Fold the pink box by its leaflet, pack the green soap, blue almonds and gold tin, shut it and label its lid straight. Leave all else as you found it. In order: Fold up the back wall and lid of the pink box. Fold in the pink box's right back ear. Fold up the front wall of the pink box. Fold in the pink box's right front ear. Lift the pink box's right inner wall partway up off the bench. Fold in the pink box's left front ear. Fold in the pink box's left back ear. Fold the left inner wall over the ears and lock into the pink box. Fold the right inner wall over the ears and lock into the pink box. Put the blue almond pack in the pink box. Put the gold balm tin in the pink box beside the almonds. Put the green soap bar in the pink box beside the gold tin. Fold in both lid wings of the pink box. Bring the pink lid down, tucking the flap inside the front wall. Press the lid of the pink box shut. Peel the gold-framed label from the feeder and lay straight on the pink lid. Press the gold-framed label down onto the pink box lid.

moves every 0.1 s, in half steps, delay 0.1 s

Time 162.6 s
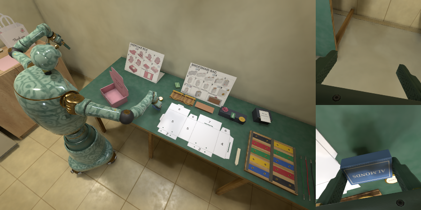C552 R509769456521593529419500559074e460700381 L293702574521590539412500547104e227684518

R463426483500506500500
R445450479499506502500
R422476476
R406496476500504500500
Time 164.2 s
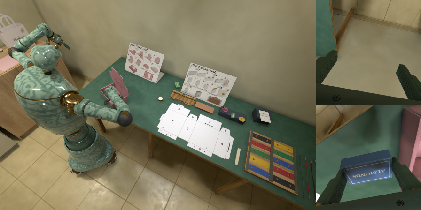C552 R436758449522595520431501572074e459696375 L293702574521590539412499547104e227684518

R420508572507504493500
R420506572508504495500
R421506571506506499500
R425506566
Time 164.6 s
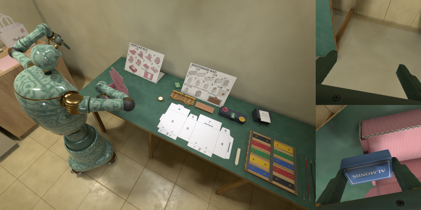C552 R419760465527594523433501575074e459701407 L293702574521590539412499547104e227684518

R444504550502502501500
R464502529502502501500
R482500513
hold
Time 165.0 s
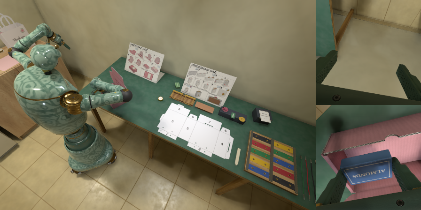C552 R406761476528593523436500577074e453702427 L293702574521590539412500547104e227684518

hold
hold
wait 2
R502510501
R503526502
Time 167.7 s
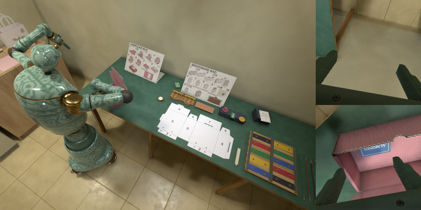C552 R408760471528593524436500577083e454702424 L293702575521590539412500547104e227684517

R584492428491506499500
R586496429481508504500
R584496428484504506500
R586496429493502507500
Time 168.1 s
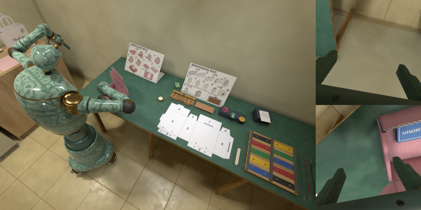C552 R426758456528595515439505579083e461697400 L293702574521590539412500547104e227684517

R586496436504500505500
R583498451512498500500
R583498482521498482500
R584498514528500468500
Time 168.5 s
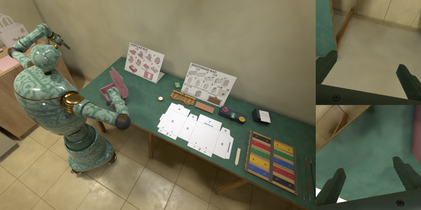C552 R445757444527594520438500579083e457694369 L293702574521589539412500547104e227684517

R581498545522502474500
R580498568510502485500
R581500578505502492500
R579500581506502494500
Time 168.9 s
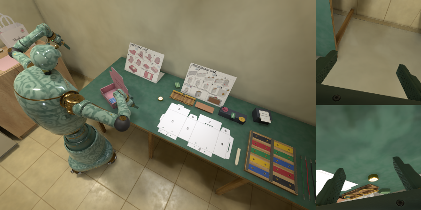C552 R464757454541585531439500579083e456696367 L293702574521590539412500547104e227684517

R577500580506500494500e517506566
R579498581504500493500
R580498580504502493500
R578500579506502494500
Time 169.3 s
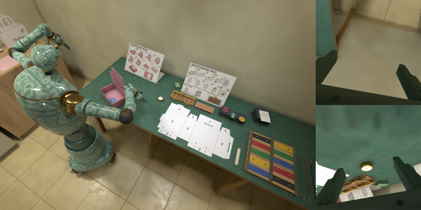C552 R479758469545583533440500580083e460697380 L293702574521590539412499547104e227685518

R578512567507502493500
R581524552507502493500
R583538534506500494500
R578546519504500493500e494520539
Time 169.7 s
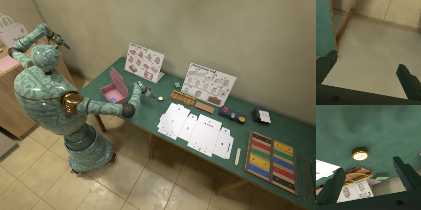C552 R500762484549579536441500581083e461701394 L293702574521590539412500547104e227685518

R559540512e494516532
R536528507502500497500e496512521
R516514505
hold
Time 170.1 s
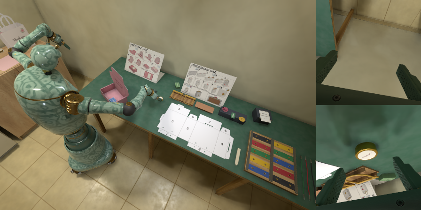C552 R512770486552577537441500581083e460705400 L293702574521590539412500547104e227685518

hold
hold
hold
R505510503
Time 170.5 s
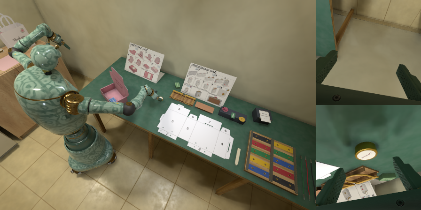C552 R512770486552577538441500581083e459705401 L293702574521590539412500547104e227685518

R511524505500502500497
R518538509
R522544514501500498484
R522538514
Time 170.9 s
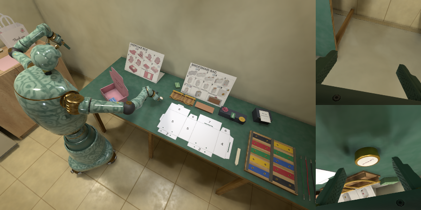C552 R515776488552577537442500581067e458708405 L293702574521590539412500547104e227685518

R519528512
R510514506
hold
hold
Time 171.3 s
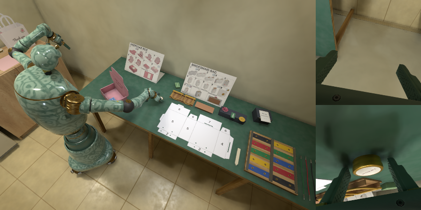C552 R518782490552577538441500581066e456712412 L293702574521590539412500547104e227685518

R500500500500500500481
R500500500
hold
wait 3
R497482498
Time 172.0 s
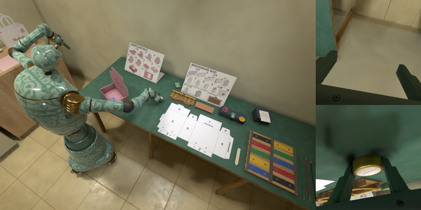C552 R518782490552577537441500581049e456712412 L293702574521590539412500547104e227685518

R495462497
R491436492
R484418488
R478410483499498502500e518452454
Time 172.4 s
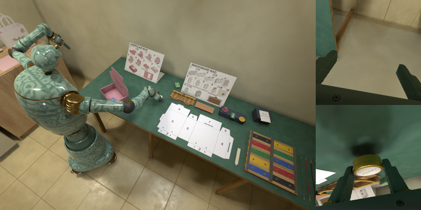C552 R517774489552576538441500581049e458708407 L293702574521590539412500547104e227685518

R472412480e514452452
R460430470500498500500e510464444
R446452458
R433476450
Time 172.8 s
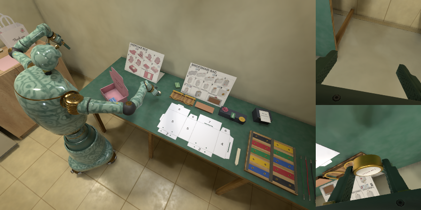C552 R511756485552577538440500580049e461699396 L293702575521590539412500547104e227685518

R421494442
R416506439499498502500
R414508438
R412510437
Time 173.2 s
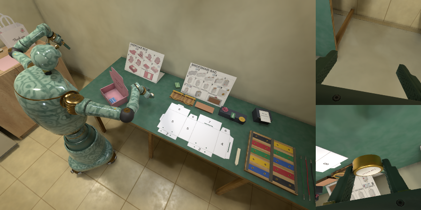C552 R497753474552576539440500580049e460697381 L293702574521590539412500547104e227685518

R412510437500498500500
R412510437
R414510438
R414510438499498502500
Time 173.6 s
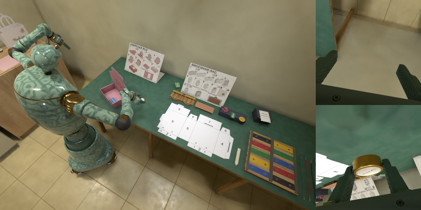C552 R475754459551576540439500579049e456697367 L293702574521590539412500547104e227685518

R413508439496498507500
R414510445482496529500
R417510459468496546500e504480505
R421508490464504534500
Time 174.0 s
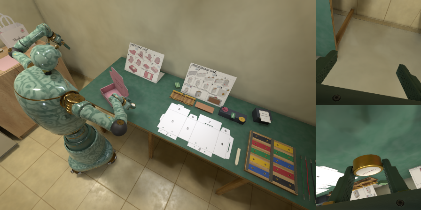C552 R456756446543583536438499578049e453695359 L293702574521590539412500547104e227685518

R424508518467512507500
R433508549481512481500
R440506575500508467500
R439504587519498470500
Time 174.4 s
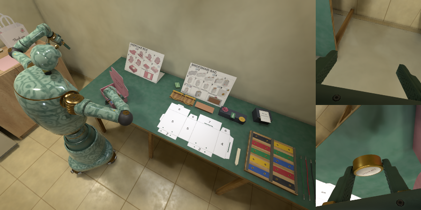C552 R442758447535592516442508581049e460698382 L293702574521590539412499547104e227684518

R438504589532490480500
R439506587531486492500
R442506586525484497500
R443506585514488500500
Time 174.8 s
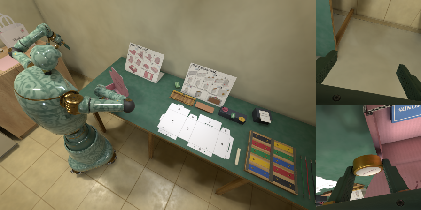C552 R429759466551580531441507581049e458706409 L293702574521590539412499547104e227684518

R446506580e465512587
R459504560
R475500539
R488500516
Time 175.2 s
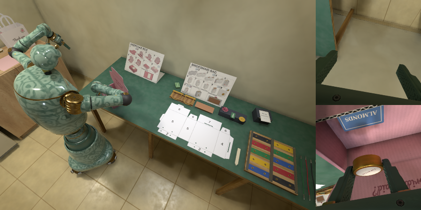C552 R417760484550577541436501577049e451710427 L293702575521590539412499547104e227684517

hold
R500500500
hold
R501502498
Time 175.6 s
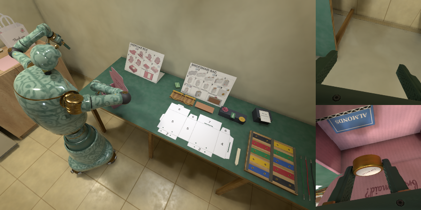C552 R415761488550577541436500577049e449710429 L293702574521590539412500547104e227684517

R503510499
R503524502
R507544504
R507562504
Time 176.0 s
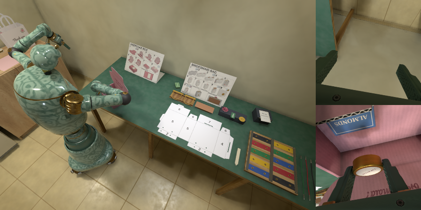C552 R415762488549577541436500577049e449712428 L293702574521590539412500547104e227684517

R507566504
R503562502502500501496e492526495
R500546500502500501509
R500526500500498500510
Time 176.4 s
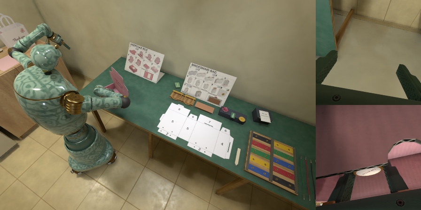C552 R417778489550577541437500577048e447719427 L293702574521590539412500547104e227684517

R500510500
R498502499
hold
hold
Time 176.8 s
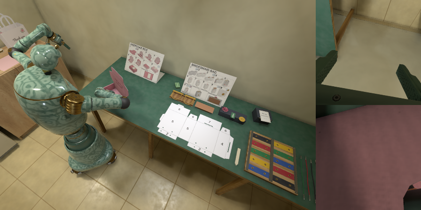C552 R417781489549577541436500577058e447721426 L293702574521590539412500547104e227685518

R491486492
R482468484
R477444480e503486507
R476424478e506474513
